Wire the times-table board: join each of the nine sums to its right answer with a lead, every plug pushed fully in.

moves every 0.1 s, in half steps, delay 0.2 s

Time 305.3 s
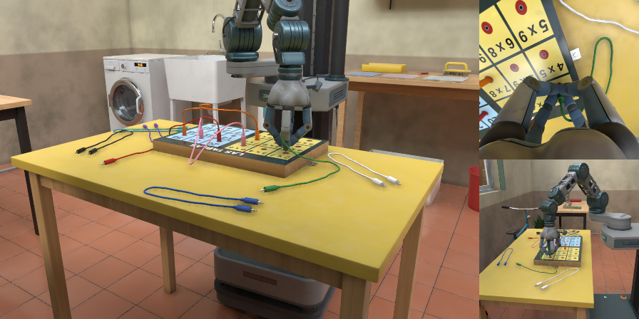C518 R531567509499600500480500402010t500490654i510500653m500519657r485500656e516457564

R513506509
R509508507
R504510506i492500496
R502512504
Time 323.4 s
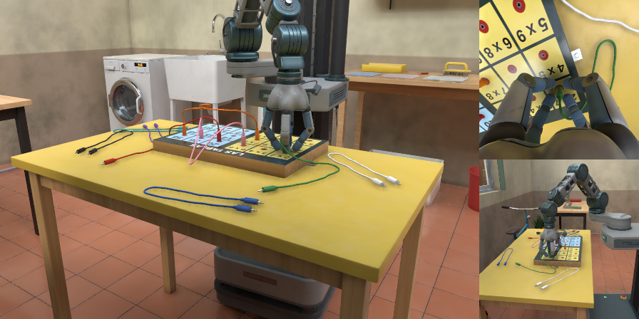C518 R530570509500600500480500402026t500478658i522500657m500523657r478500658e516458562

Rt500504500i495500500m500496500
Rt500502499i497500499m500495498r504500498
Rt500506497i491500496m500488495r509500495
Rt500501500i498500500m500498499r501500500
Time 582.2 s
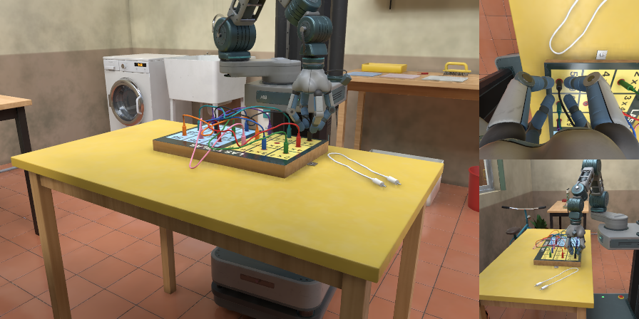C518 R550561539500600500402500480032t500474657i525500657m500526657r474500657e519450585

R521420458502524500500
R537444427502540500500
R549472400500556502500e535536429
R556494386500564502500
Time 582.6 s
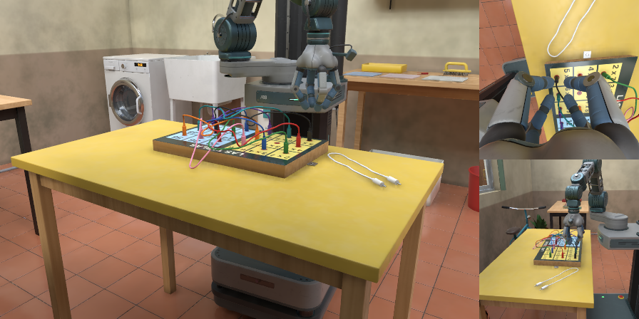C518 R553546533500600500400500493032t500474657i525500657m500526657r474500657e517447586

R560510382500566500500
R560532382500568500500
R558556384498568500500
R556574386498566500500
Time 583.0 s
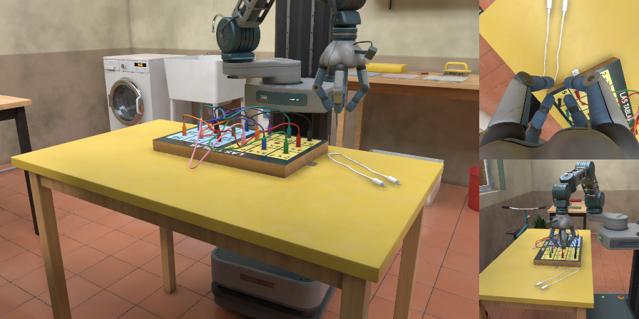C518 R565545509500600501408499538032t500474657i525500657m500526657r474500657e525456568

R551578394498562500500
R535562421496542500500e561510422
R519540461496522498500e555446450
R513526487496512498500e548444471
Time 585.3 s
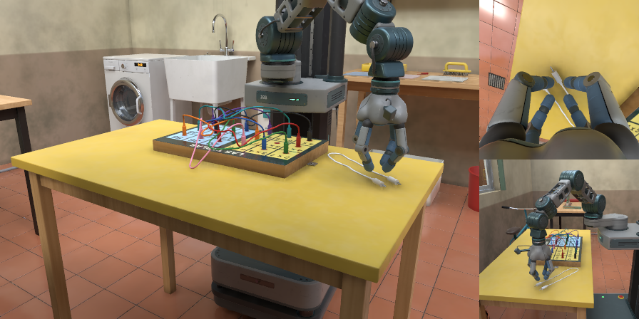C518 R578572474500600501444499583032t500474657i525500657m500526657r474500657e554469530

R498516496
R500514500
R500512500
R500510500
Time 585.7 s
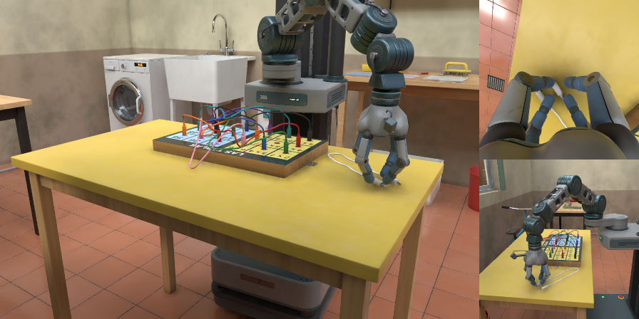C518 R578577471500600500444500583032t500474657i525500657m500526657r474500657e554474527

R500508500t500505500i495500500m500495500r505500500
R500506502t500510500r509500500
Rt500505500i495500500r506500500
Rt500500499i495500500m500500501r499500500
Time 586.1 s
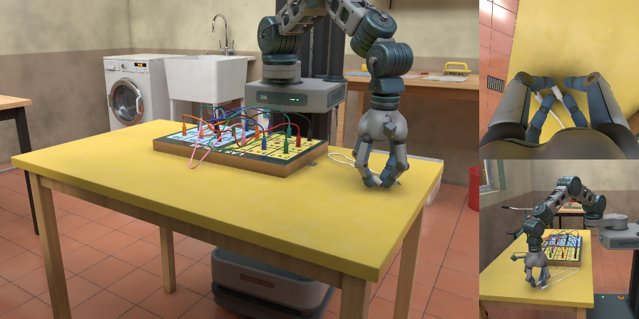C518 R578579471500600500444500583028t500476657i524500658m500524657r476500657e555474527

R500500500t500501499i499500499m500498499r502500499
R500498500t500506498i493500497m500492496r509500496
R500496500t500511496i488500493m500485492r516500493
R500492500t500512495i484500492m500481491r519500491
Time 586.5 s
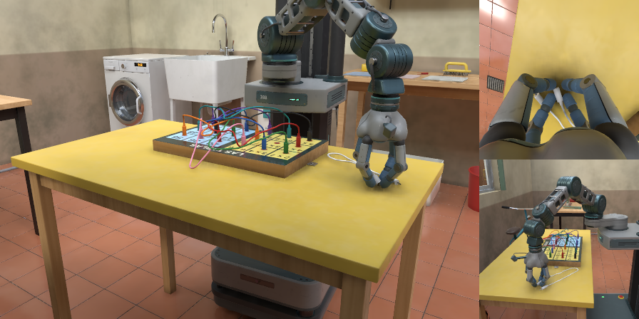C518 R578579471500600500444500583024t500480657i519500657m500523658r478500657e555474527

R500486500t500505498i493500497m500488495r510500495
R500484500t500501500i498500499m500487494r511500495
R500482500i499500499
R500478500i499500499m500489495r509501496
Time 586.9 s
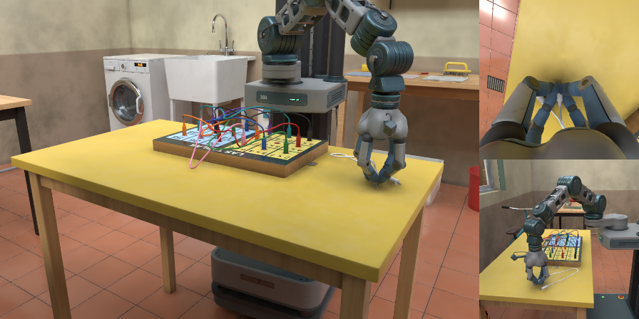C518 R578578471500600500444500583010t500490653i509500652m500519656r483500656e554473527

R500480500t500501499
R500488500
R500494500
hold
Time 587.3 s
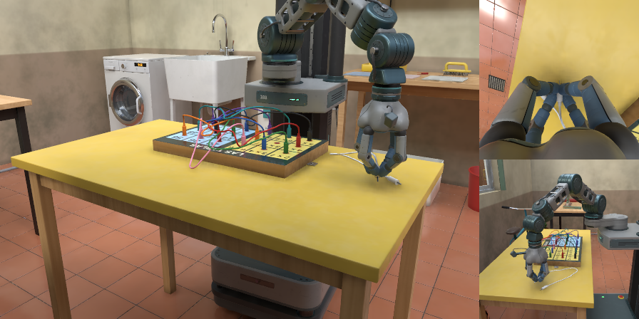C518 R578574471500600500444500583011t500489654i510500652m500519657r483500656e554471528

Rr509501496
Rr509501496
Rr510500495
hold
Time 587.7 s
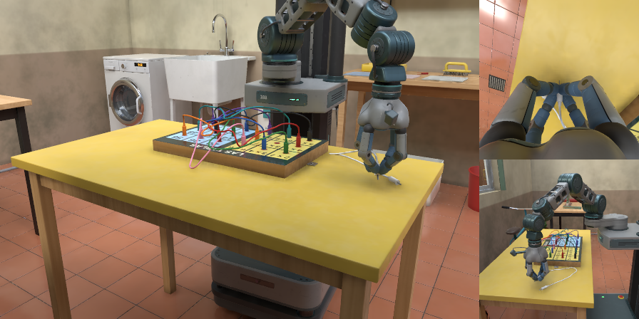C518 R578573471500600500444500583011t500489653i510500652m500519657r483500656e554471528

hold
hold
hold
R500494500
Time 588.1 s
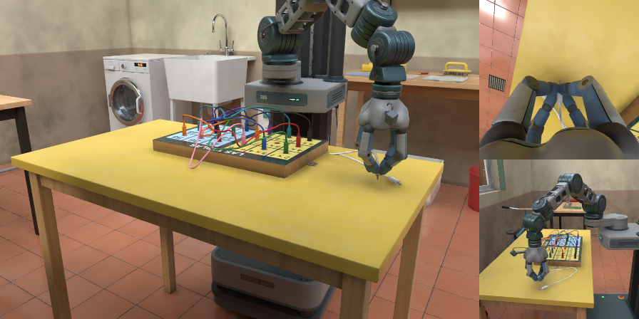C518 R578573471500600500444500583011t500489653i510500652m500520657r483500656e554471528

R498484502
R496462504
R493440509502502498500
R478420524504510496500i498500499m500488494
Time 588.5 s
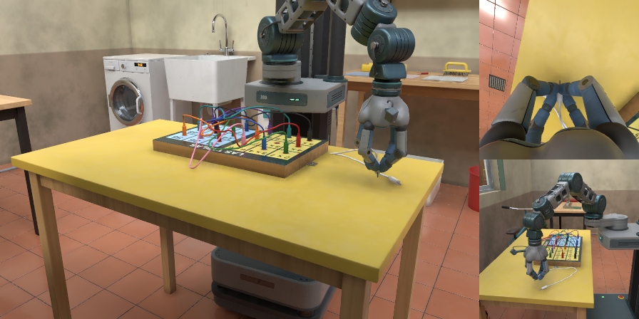C518 R578569471500600500444500583011t500489653i510500652m500520657r483500656e553469530

R459414543506518494500t500502499i496500498m500486493r512500494e471424544
R448420556509522489500t500503498i494500497m500485492r514500492e484416553
R448432564511522489500t500504498m500484492r515500492e496428560
R444442568511524489500e500446564
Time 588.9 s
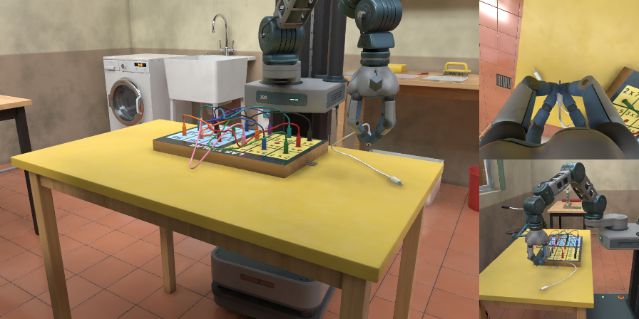C518 R572554477504600502452500588011t500489653i510500652m500519657r483500656e549459535

R435450575513526489500e502460566
R429462583515528489500e502474562
R428480587517530489500e498484554
R424494591519532489500e487490543
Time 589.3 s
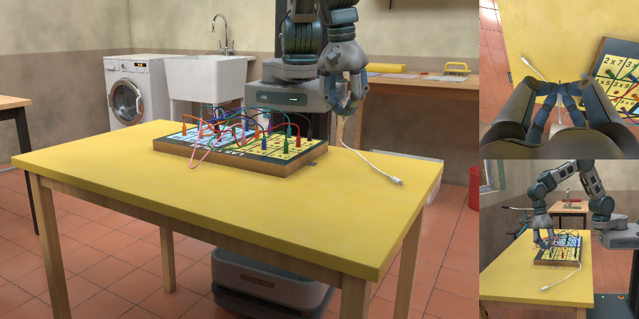C518 R559542492513599508468497595011t500489653i510500652m500519656r484500656e548446549

R420500592519534489500e476492536
R420504592521532491500e468492528
R422510591521532491500e459494521
R424518589521530491500
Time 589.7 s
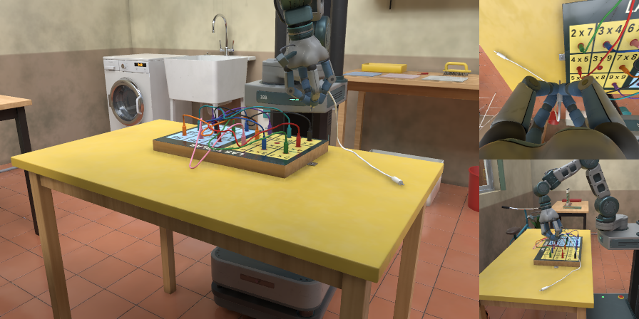C518 R542541514526595516493485599011t500489653i510500652m500519656r484500656e544442561

R433534579520526493500
R446552564518520495500
R467566540512514497500
R483572519
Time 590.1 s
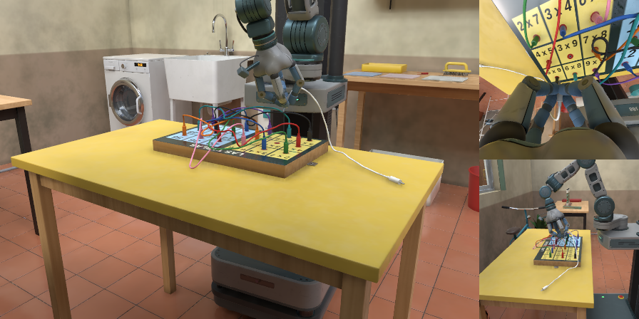C518 R529546529534591522510473596011t500489653i510500652m500519656r484500656e537442563

R496568506
R500556500i493500496
R500536500
R500518500500500500500
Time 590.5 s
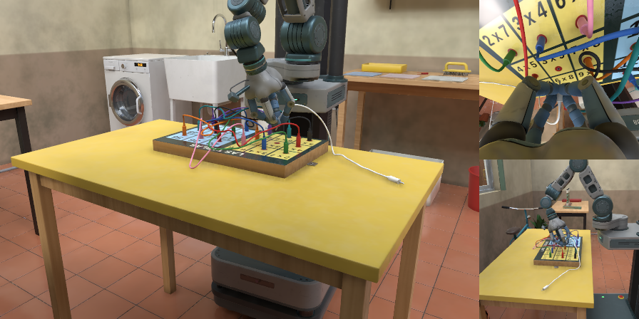C518 R526561533537590524513469594011t500489653i510500652m500519656r484500656e528446557

R500506500i493500497m500484492
R500504498
hold
hold
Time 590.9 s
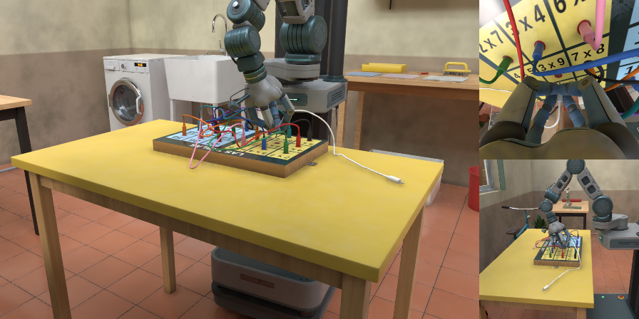C518 R526564533537590525513469594011t500489653i510500652m500519656r484500656e526449554

hold
Ri493500496
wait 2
R500506498
R500512496
R502514498
R504512502
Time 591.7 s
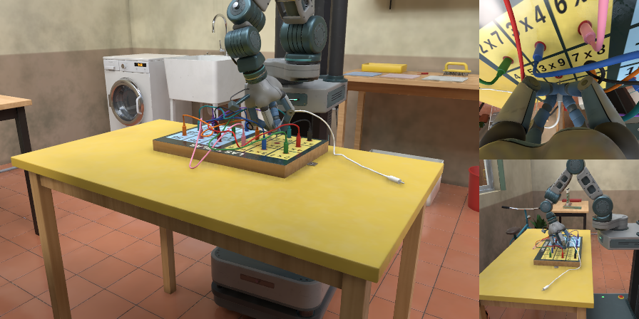C518 R526565533536590524513469594011t500489654i510500652m500519656r484500656e526449553

R506510506
R506508506
R504508504
R502508502
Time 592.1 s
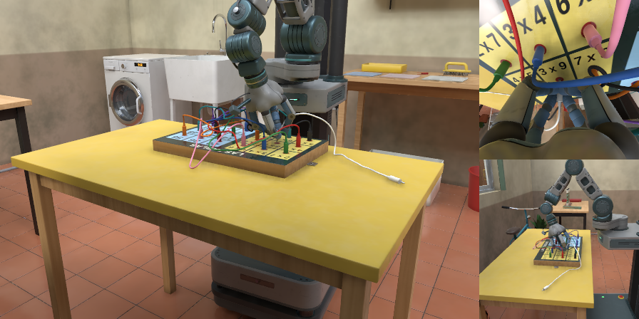C518 R527568533537590524513469594011t500489654i510500652m500519656r484500656e525450552

hold
R500506500498500502500
R498502498495500508500
R496500496487500519500
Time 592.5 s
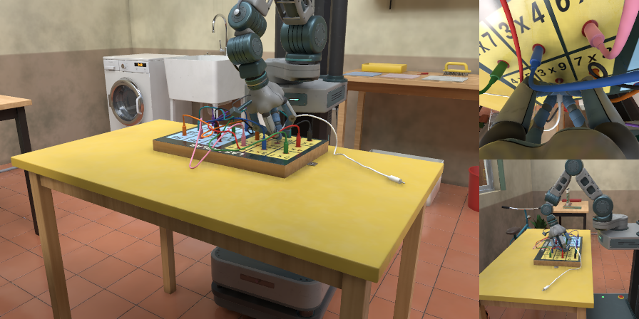C518 R527569533536590524514469594010t500490653i510500652m500519656r483500656e525451551

R494498496482500527500
R492496497480500531500
R492498497486500523500
hold
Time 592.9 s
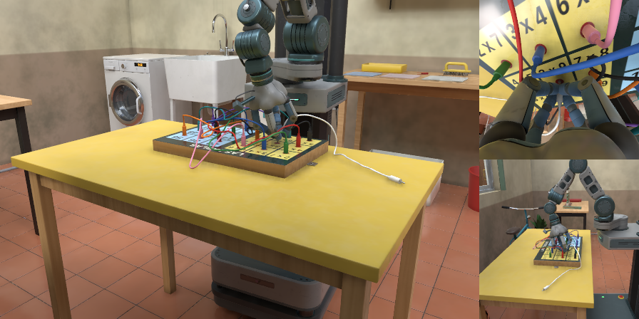C518 R527568533526595517516478596010t500490653i510500652m500519656r484500656e532447556

hold
hold
hold
hold
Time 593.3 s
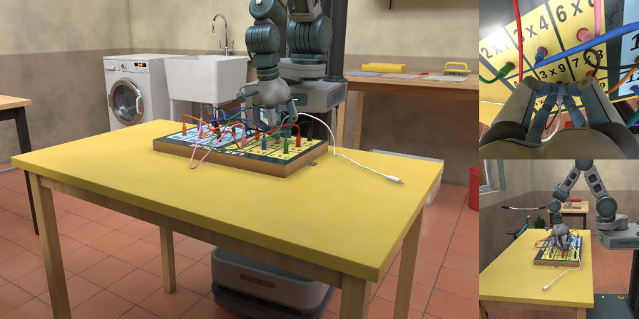C518 R526568532517598511518486597010t500490653i510500652m500519656r484500656e537445559

R494500496491500513500
R492498497484500525500e548490531
R492498497484500525500e548492531
R494500498487500519500e536496524
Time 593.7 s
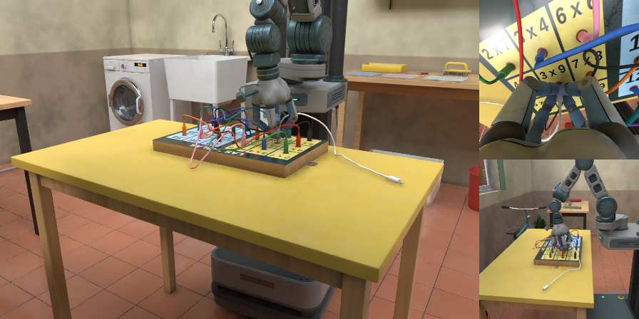C518 R525568532514599509518488598010t500490653i510500652m500519656r484500656e538444561

R494504498493500513500m500484492
R498506500
R502508500
R504508502e508506501
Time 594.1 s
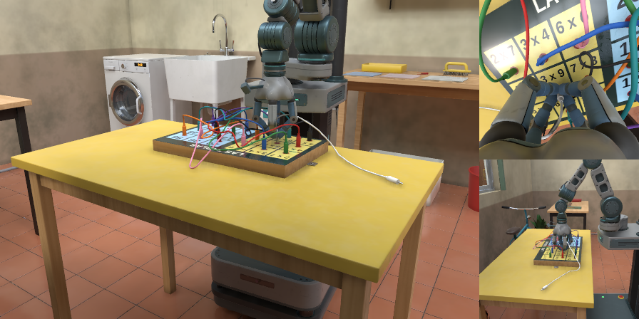C518 R524568532501600500519500598010t500490653i510500652m500519656r485500655e546443566

R504506504
R504504506
hold
hold
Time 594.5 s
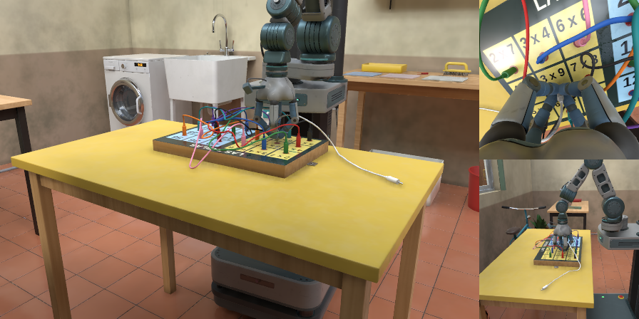C518 R525568532500600500519500598010t500490653i510500652m500518656r485500655e547443566

hold
hold
hold
hold
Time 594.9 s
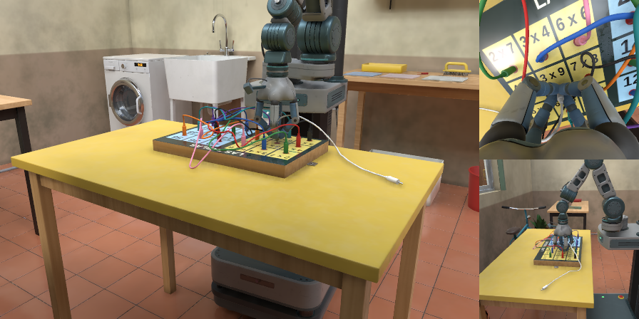C518 R525568532499600500519500598010t500490653i510500652m500518656r485500655e548443566

R502502500t500510494i485500490m500476485r522500487
Rt500518488i473500480m500464474r533500476
R502504500t500519487i472500478m500463472r534500474
R500508500m500463473r534500474
R500512500
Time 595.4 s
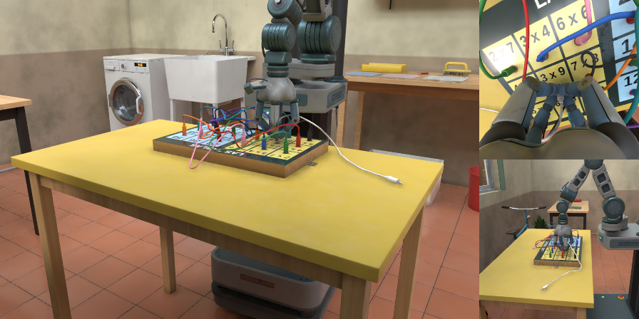C518 R526568532499600500519500598007t500491652i509500652m500517656r486500654e548443566

R500516500
R500522500
R498528500
R498532500
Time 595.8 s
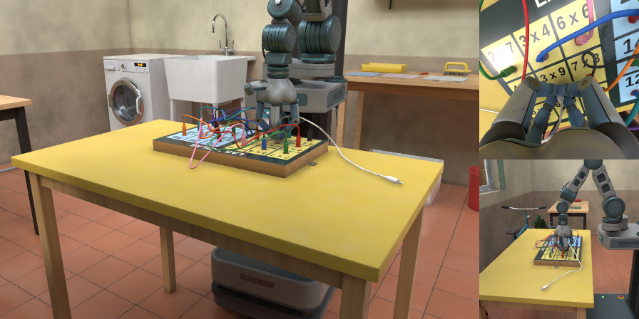C518 R526569532499600500519500598007t500492652i509500652m500517655r487500654e547444565

R500530502
R498530502
R498530502
R498530502
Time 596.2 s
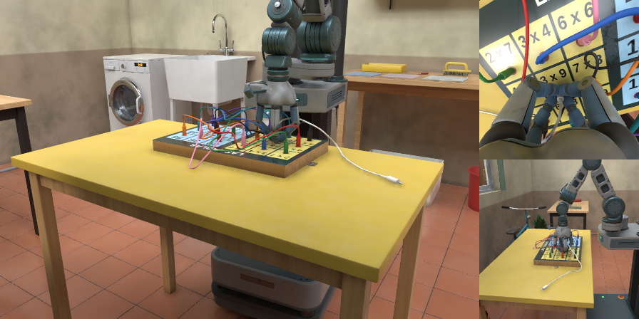C518 R526571532500600500519500598006t500492652i509500652m500517655r487500653e546445563

R498528504
R498520504
R498512504
R498506504
R498502504
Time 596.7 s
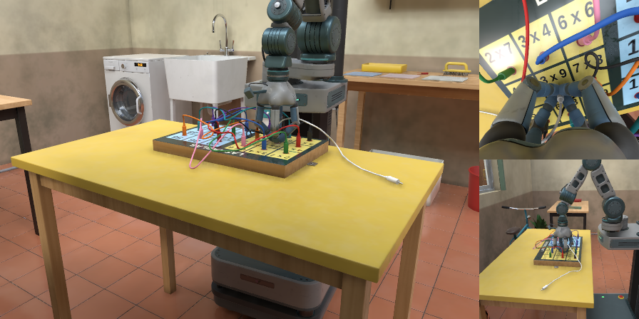C518 R526571532500600500519500598006t500492652i509500652m500517655r487500653e546445564

hold
hold
R498500502
R498496502
hold
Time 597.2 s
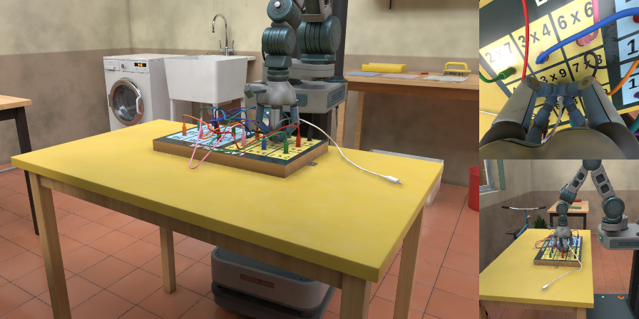C518 R526571532500600500519500598007t500492652i509500652m500517655r487500654e546445564

hold
Rt500516489r532500476
R500498500t500509494i481500487m500472482r524500484
Rt500495501i500500499m500491495r504500497
Rt500484505i514500505m500506501r489500503
Rt500484505i515500506m500508502r487500504
Ri513500505m500509502r487500504
R500498500m500506501r493500502
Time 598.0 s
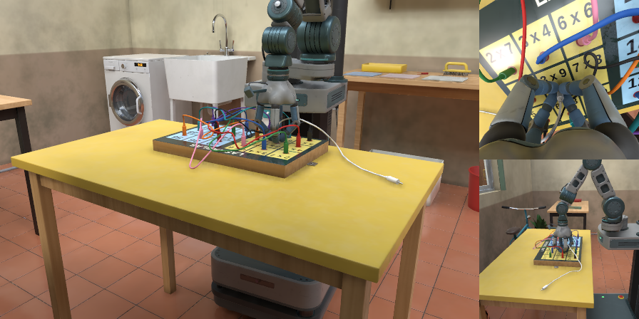C518 R526571532499600500519500598018t500482655i515500654m500520656r483500655e547444564

R500492500m500502500r498500500
R500482500
R500476502r501500500
R500476502
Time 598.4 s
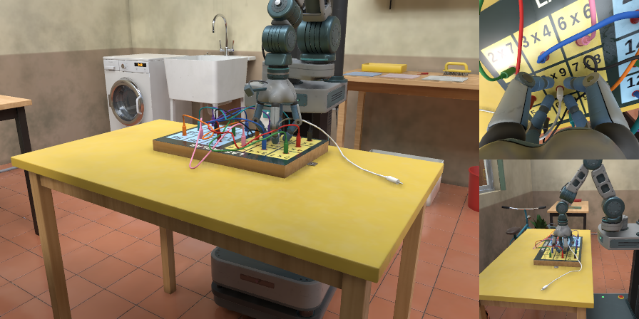C518 R526569532499600500519500598033t500475657i525500658m500526657r474500658e547444565

R500476500m500499501
R500456500
R502434498
R513418489500494500500
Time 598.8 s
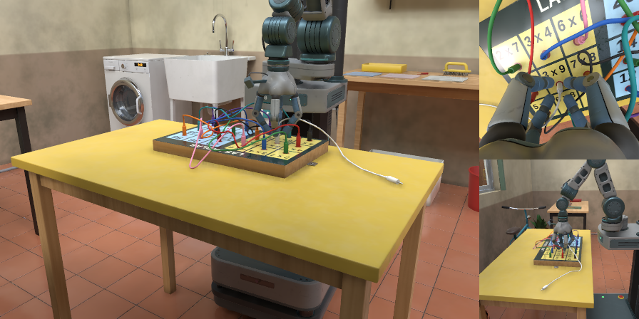C518 R526563532499600500519500598032t500474657i525500658m500526657r474500658e550442569

R530418476500486500500
R557438454502474500500
R582462434502464498500m500500499
R599484421502456498500
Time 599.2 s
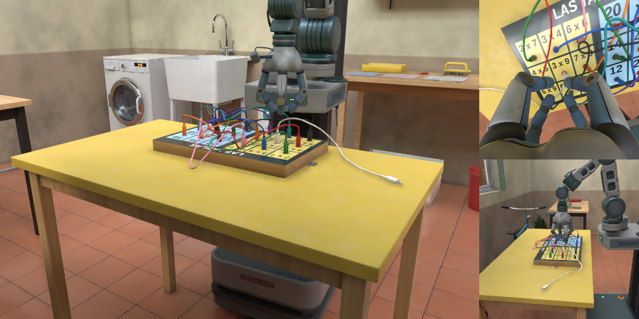C518 R530547528499600499512501599032t500474657i525500658m500525658r474500658e557438579

R605496419500454500500
R607506419500452500500
R607516419500452498500
R605536419498454498500
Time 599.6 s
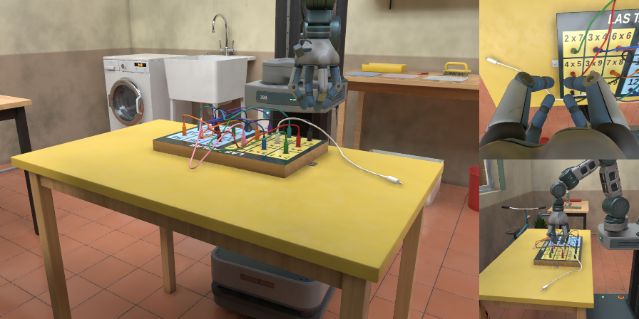C518 R551544512499600501481499598031t500474657i525500658m500525657r474500658e561440574

R605556421498454498500e541548421
R603572423498454498500
R597580427498456498500
R574578443498466498500
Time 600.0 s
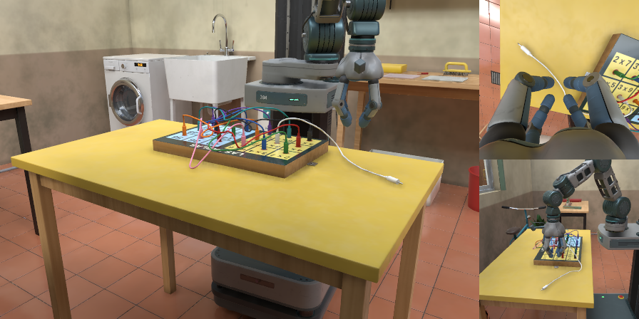C518 R573552495499600501449499586032t500474657i525500658m500525657r474500658e568447558

R549568461498478498500
R525544480496488500500
R507522491
R500508498498500498500
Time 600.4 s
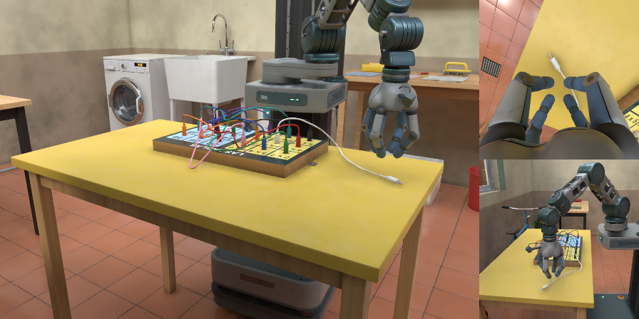C518 R588567485499600501431499572032t500474657i525500658m500525657r474500658e576460543

R498504500
hold
hold
hold
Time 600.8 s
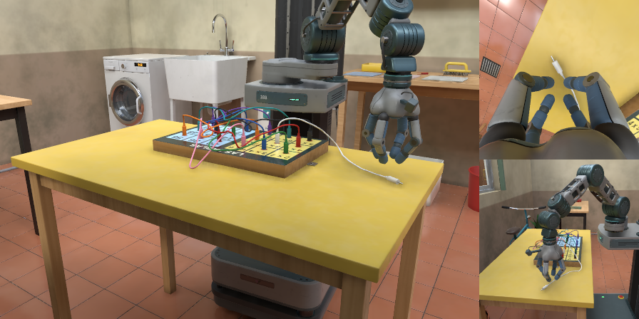C518 R588569484500600500430500572032t500474657i525500658m500525657r474500658e577462542

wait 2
R500504494
R499506484
R498512466
R497518452500498500500
R497526460
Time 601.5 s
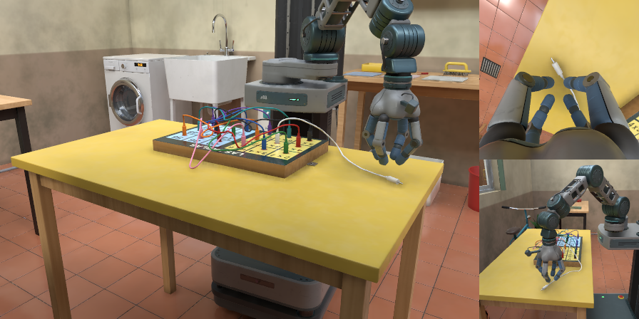C518 R588570482500600500430500572032t500474657i525500658m500525657r474500658e576465539

R500528474
R501524490
R500518496
R500514500
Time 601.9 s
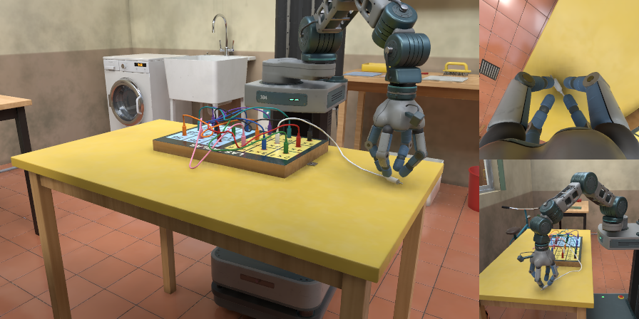C518 R588576475500600500430499571032t500474657i525500658m500525657r474500658e576472534

R500512500
R500510502
R500508500t500505500i495500500m500496500r506500500
R500506500
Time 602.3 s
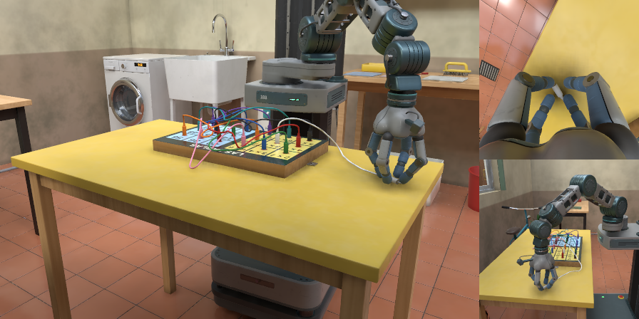C518 R588579474500600500430500571032t500474657i525500658m500525657r474500658e576473533

R498502500t500505500i494500500r506500500
R498500502t500505500i494500500m500496500r506500500
Rt500503499i497500499m500497499r504500498
R500500500t500507496i491500495m500490495r511500494
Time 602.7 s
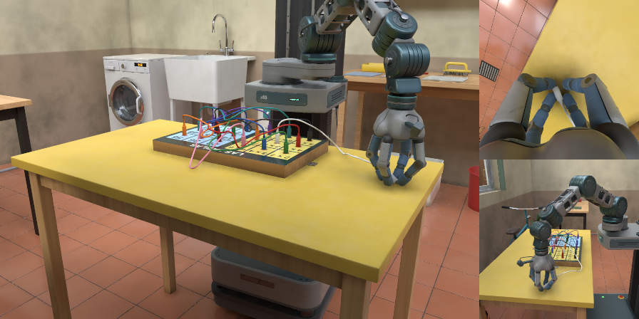C518 R588579474500600500430500571026t500478658i520500658m500523658r479500658e576473533

R500498500t500511494i486500492m500483491r517500491
R500492500t500510495i486500492m500482491r517500491
R500486500m500484492
R500482500t500504498i494500497m500492496r511500495
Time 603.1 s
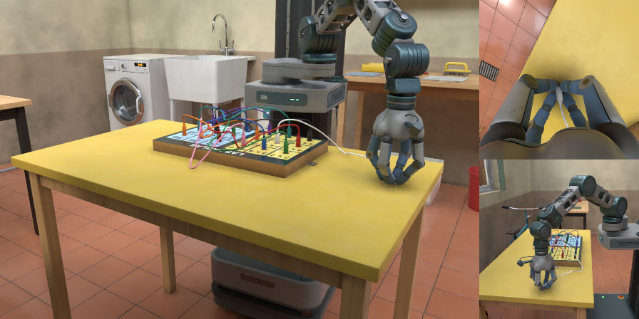C518 R588579475500600500430500571018t500483656i514500655m500519656r483500656e576473533

R500480500r510500495
R500480500r511500494
R500480500
R500488500
